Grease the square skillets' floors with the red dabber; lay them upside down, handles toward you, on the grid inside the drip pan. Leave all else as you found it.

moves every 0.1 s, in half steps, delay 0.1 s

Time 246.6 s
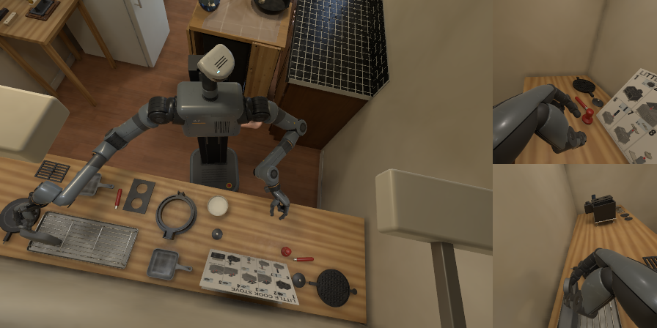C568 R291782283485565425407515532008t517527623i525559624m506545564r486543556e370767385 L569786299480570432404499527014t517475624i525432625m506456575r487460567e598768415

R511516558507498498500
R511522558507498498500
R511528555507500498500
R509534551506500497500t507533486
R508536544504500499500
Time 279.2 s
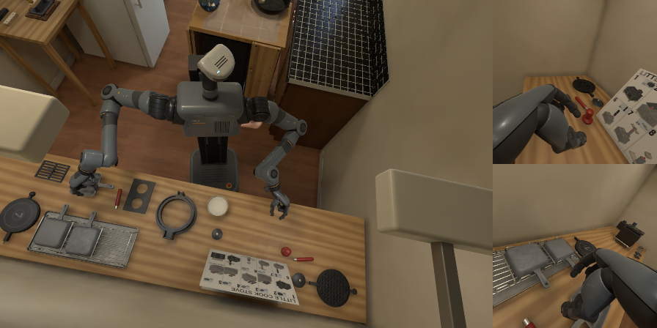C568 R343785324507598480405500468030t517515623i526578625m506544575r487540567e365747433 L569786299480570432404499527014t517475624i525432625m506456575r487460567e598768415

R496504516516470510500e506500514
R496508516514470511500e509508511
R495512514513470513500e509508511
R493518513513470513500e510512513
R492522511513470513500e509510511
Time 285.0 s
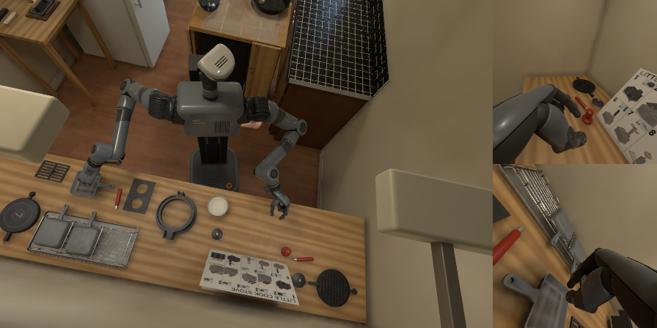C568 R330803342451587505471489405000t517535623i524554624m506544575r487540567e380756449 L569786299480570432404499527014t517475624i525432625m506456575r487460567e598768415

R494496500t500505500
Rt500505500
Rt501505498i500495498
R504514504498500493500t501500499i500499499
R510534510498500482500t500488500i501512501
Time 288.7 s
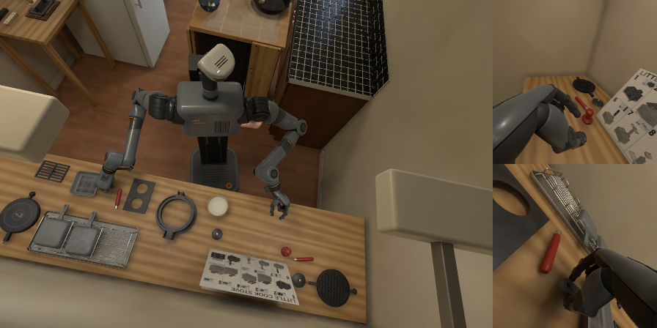C568 R343828341466594504469493405014t517525624i525567625m506544575r487540567e389769447 L569786299480570432404499527014t517475624i525432625m506456575r487460567e598768415

Ri500496500
Ri500496500
Ri499496500
Ri499496500
hold
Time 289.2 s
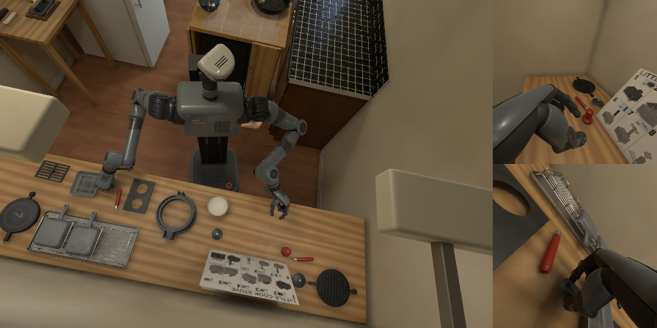C568 R343828341466594504469493405013t517523624i525561625m506544575r487540567e389769447 L569786299480570432404499527014t517475624i525432625m506456575r487460567e598768415

Rt501514497i499489496m500500498r500500498
Rt502522494i499481492m500500497r500500497
Rt502517496i499485494m500500497r500500497
Rt502517496i499485494m500500497r500500497
R499492501500500503500t503522494i498480491m500500497r500500497
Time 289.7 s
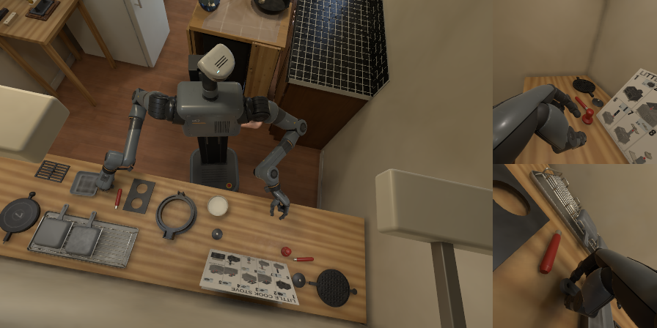C568 R343828341466594504469493405009t516526623i525559625m506544572r487540564e389769447 L569786299480570432404499527014t517475624i525432625m506456575r487460567e598768415

R496476501501500504500t503526492i498476489m500500497r500500497
R493458502502500507500t504529490i498473486m500500497r500500497
R489446500500498508500t505532488i498470484m500500497r500500497
R483440500502498510500t505535485i497468481m500500497e480472509
R477438500500500511500m500500497r500501498e477472506
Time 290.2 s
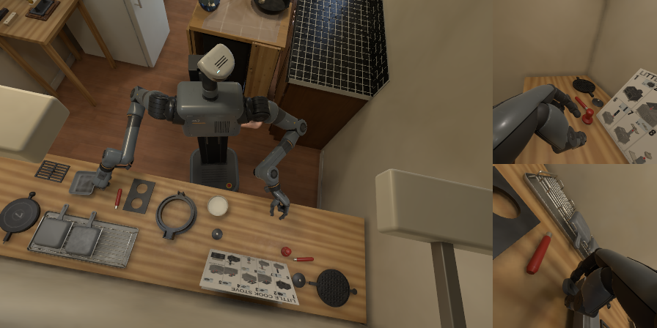C568 R341819342461592504470491405008t516527623i525558624m506544567r487540559e388767448 L569786299480570432404499527014t517475624i525432625m506456575r487460567e598768415

R472438503500500511500t506535486m500500497e482474504
R466440503503500511500m500501498r500501499e480474503
R462444505503500511500e480474500
R458450503502500513500t508535485r500501499e480474500
R452454503502500513500e483478497
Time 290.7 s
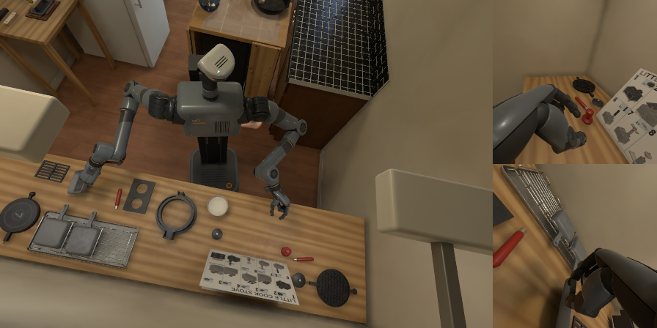C568 R331803343452588505470489405008t514527623i524558624m506545564r487541557e383759450 L569786299480570432404499527014t517475624i525432625m506456575r487460567e598768415

R448458505503500511500e494500494
R444462506502500510500e497508492
R441468506502500510500
R439472505502500507500
R438476506501500504500
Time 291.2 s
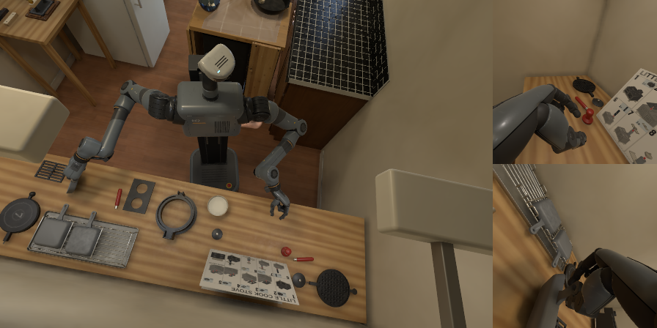C568 R316792344444583506472488405008t514526623i524557624m506545564r487542557e380757448 L569786299480570432404499527014t517475624i525432625m506456575r487460567e598768415

R448468505t510536485i498470483r500501500e490500487
R469450503e493502490
R494432497499504499500e491500489
R518424493497510494500e490508479
R531436485497516489500e487512470
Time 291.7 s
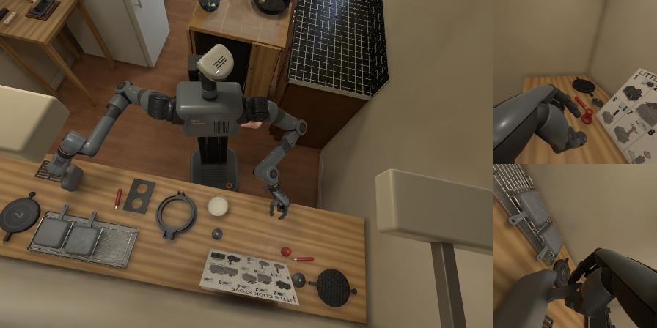C568 R307781345445583507469488406008t515526623i524558624m506545564r486543557e376755446 L569786299480570432404499527014t517475624i525432625m506456575r487460567e598768415

R538462481497522480500e483508466
R542482477495526476500e481506465
R545490474494528477500
R548490474491528477500
R551488474491528477500
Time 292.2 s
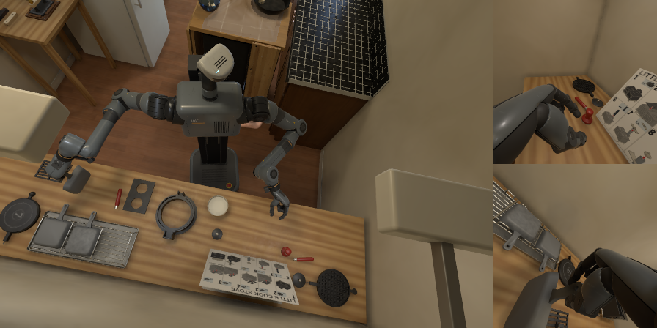C568 R318775339465593512447491416008t515527623i524558624m506545564r486543557e372758437 L569786299480570432404499527014t517475624i525432625m506456575r487460567e598768415

R552488472490526479500
R551492471488526478500
R549492470488528478500e487504465
R552492467487528479500e487500468
R553490465484528482500e492508468
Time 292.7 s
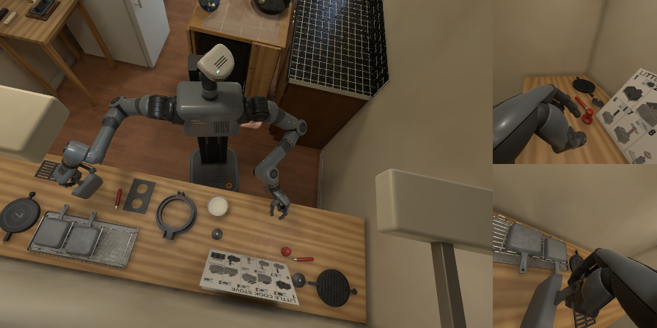C568 R332774331488599508425496433008t514527623i524558624m506545564r486543557e370762426 L569786299480570432404499527014t517475624i525432625m506456575r487460567e598768415

R550490465483526480500
R549492464483526480500
R548494465481528482500
R546494464480528483500
R545492463480526483500t511535485
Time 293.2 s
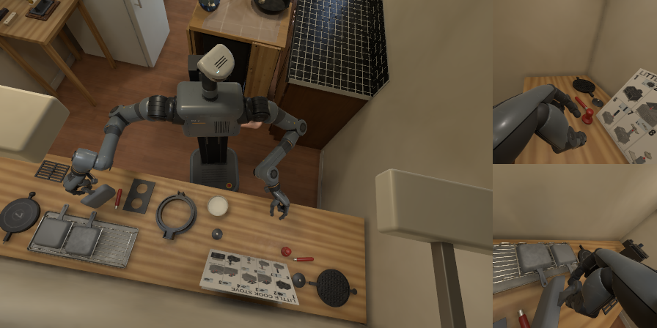C568 R346773320505600492411501455008t514527623i525558624m506545564r486543557e369766417 L569786298480570432404499527014t517475624i525432625m506456575r487460567e598768415

R543492464480526486500
R542492465479528488500
R539492466477528486500i498468481
R536494466476526488500
R534496468476526490500
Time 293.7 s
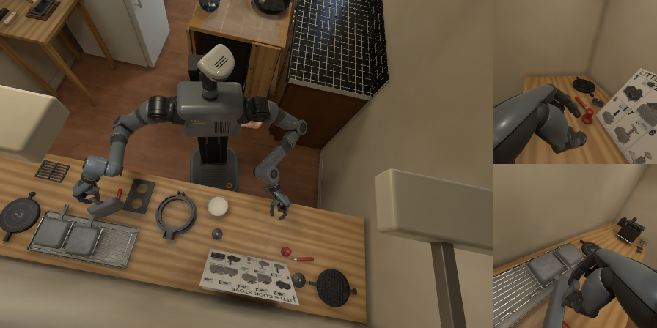C568 R358772309513595470402507479008t515527623i525558624m506545564r486543557e373773406 L569786298480570432404499527014t517475624i525432625m506456575r487460567e598768415

R531494471476528490500e529530470
R531492474476528493500
R529494476474526495500
R524496478474526495500
R521496481476526496500
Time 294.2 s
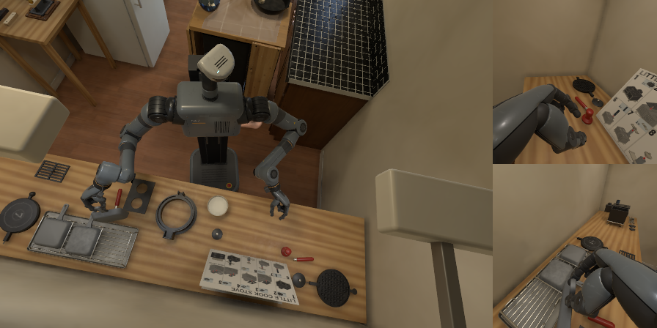C568 R366771300508584447401511503008t515527623i525558624m506545564r486543557e380780399 L569786298480570432404499527014t517475624i525432625m506456575r487460567e598768415

R520496486476526499500
R518494487475526500500
R517494491475524500500
R514496494477522500500
R510496496483518500500
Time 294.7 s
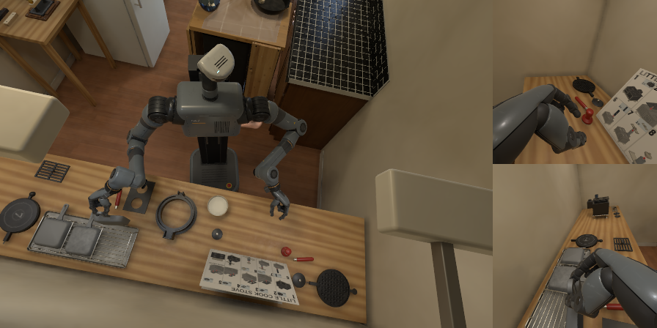C568 R370771295493570429404515524008t515527623i525558624m506545564r486543557e386785396 L569786298480570432404499527014t517475624i525432625m506456575r487460567e598768415

R508496497489514500500e504504496
R506496500492508500500t511535485
hold
R500496503499500501500
hold
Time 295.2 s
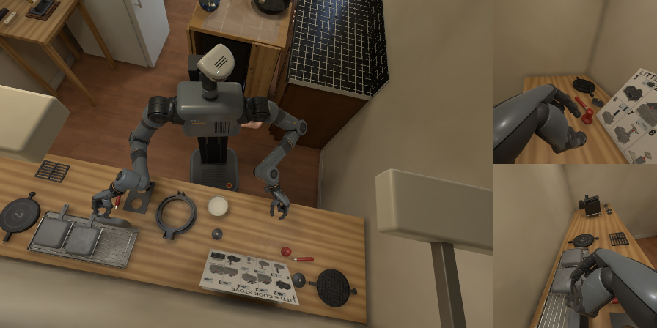C568 R371771294487564425406517531008t516527623i525558624m506545564r486543557e389786395 L569786298480570432404499527014t517475624i525432625m506456575r487460567e598768415

hold
hold
R503496503
hold
R501494504
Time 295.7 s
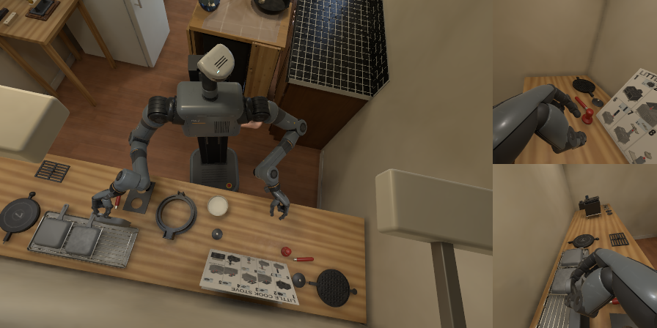C568 R371771294487564425406517531008t516527623i525558624m506545564r486543557e388786395 L569786298480570432404499527014t517475624i525432625m506456575r487460567e598768415

R501494504
hold
hold
R500496492
R497496480499502501500
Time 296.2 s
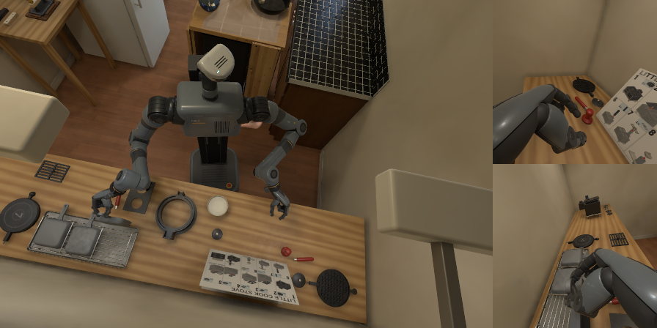C568 R371771294487564425406517531008t516527623i525558624m506545564r486543557e388786395 L569786299480570432404499527014t517475624i525432625m506456575r487460567e598768415

R495496470499504501500
R494496463
R492498456499502499500
R494498452499504499500e499488455
R492496451e498486453
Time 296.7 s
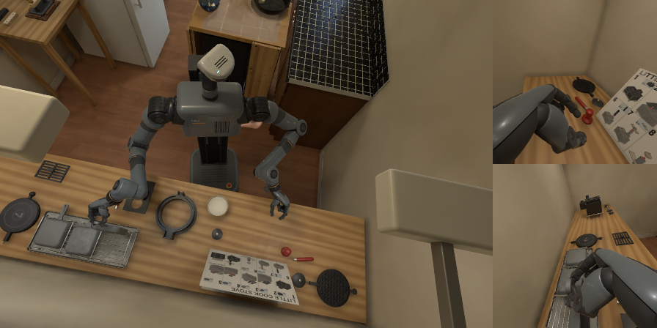C568 R369771283485564425407517533008t516527623i525558624m506545564r486543557e389785387 L569786298480570432404499527014t517475624i525432625m506456575r487460567e598768415

R491496452499504501500e501486456
R492496451e504486456
R492496451497502500500e504484456
R491496452497504500500
R491496452
